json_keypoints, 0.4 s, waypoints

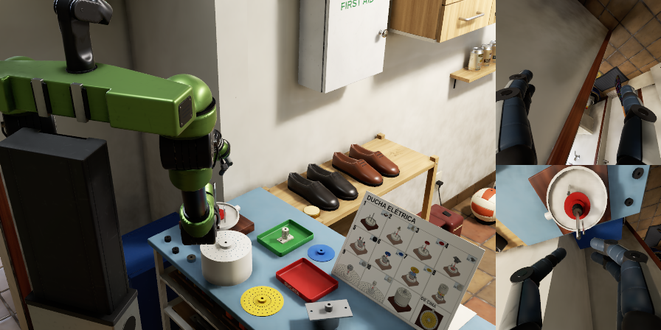R 618 -46 1105, 23 24 -94, -72 69 0, 36, tips 0 -27 146, 12 26 146, -12 26 146. L 532 686 1112, 33 34 -88, -94 6 -33, 126, tips 0 75 145, 12 -74 147, -12 -74 147. Base. Camera -994 -765 2129, 82 30 -49, 34 -94 -2
{"right": {"points": [590.2, -75.0, 1218.1, 638.3, -65.2, 1105.1, 598.1, -26.5, 1105.2], "thumb": [0.0, -27.0, 145.5], "index": [11.5, 26.0, 146.5], "middle": [-11.5, 25.8, 146.3]}, "left": {"points": [491.5, 644.7, 1217.3, 462.8, 690.4, 1087.7, 600.3, 681.3, 1136.3], "thumb": [0.0, 75.2, 145.4], "index": [11.5, -74.1, 146.5], "middle": [-11.5, -74.1, 146.5]}, "base": [0.0, 0.0, 0.000]}

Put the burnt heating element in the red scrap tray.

{"right": {"points": [590.7, -75.3, 1078.3, 639.8, -65.0, 965.8, 599.4, -26.2, 965.7], "thumb": [0.0, -27.0, 145.6], "index": [11.5, 26.1, 146.4], "middle": [-11.5, 25.9, 146.3]}, "left": {"points": [491.7, 644.8, 1217.2, 463.0, 690.7, 1087.5, 600.5, 681.6, 1136.2]}}
